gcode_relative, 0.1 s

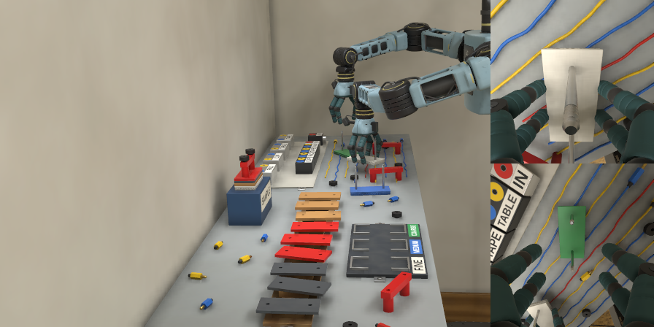R 503 -284 140, 0 0 -100, -83 -56 0, 63, tips 19 -40 131, 19 39 132, -19 39 132, -19 -39 132. L 436 -57 48, 1 0 -100, -60 -80 0, 50, tips 19 33 131, 19 -34 131, -19 -34 131, -19 33 131. Base. Camera 387 2190 596, 19 -95 -24, -98 -18 -6

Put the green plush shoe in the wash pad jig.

T1 G91 G1 X0.0 Y0.0 Z0.0 A0.0 B0.0 C0.0 S62.9
T1 M100 (thumb) 0.0 -4.7 -1.0
T1 M100 (index) 0.0 6.9 -0.9
T1 M100 (middle) 0.0 6.9 -0.9
T1 M100 (ring) 0.0 -6.9 -0.9
T2 G91 G1 X-0.8 Y20.6 Z8.0 A-0.1 B-0.1 C3.7 S35.8
